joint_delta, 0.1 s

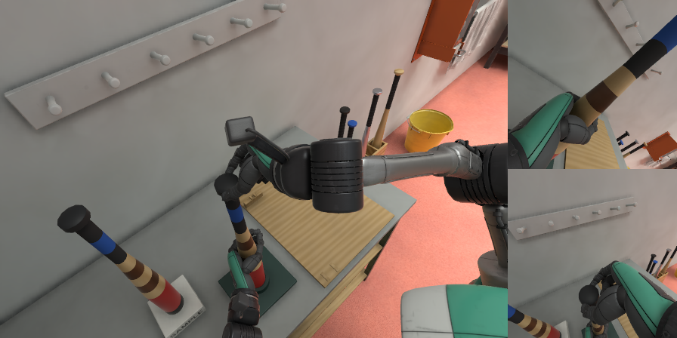R joints 154 13 -85 75 -95 93 -61, 535 59 491, 44 51 -74, 76 -66 0, 22, tips 15 21 124, 15 73 125, 6 43 66, -10 41 58, -21 40 53. L joints 54 51 -40 129 32 -33 120, 544 15 220, 21 -97 -11, -98 -21 -1, 0, tips 18 -52 118, 22 -61 122, 5 -42 108, -12 -88 122, -39 -108 100. Torso joints 144. Base. Camera 265 175 839, 57 -35 -75, -63 -77 -11

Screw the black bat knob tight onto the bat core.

R540373445373488626620485t501521495i502481495m500500498r500501499l500500499 L494499503500496501506500t501481490i499513495m500504497r500501500l500500500 B500500500
